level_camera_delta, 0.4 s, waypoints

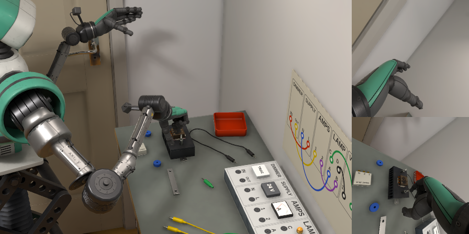R -5 1135 1528, 24 97 -3, 33 -5 94, 33, tips 15 14 124, 15 80 125, 6 44 74, -10 40 66, -21 39 60. L -145 879 1840, 98 8 -20, -21 27 -94, 96, tips 15 12 123, 21 -106 124, 4 -106 125, -13 -107 122, -28 -104 102. Camera 1242, 0 57 82, 100 0 0

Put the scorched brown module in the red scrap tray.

R502503568494449490499t500500500i500500500m500501500r500499500l500500500 L500500500
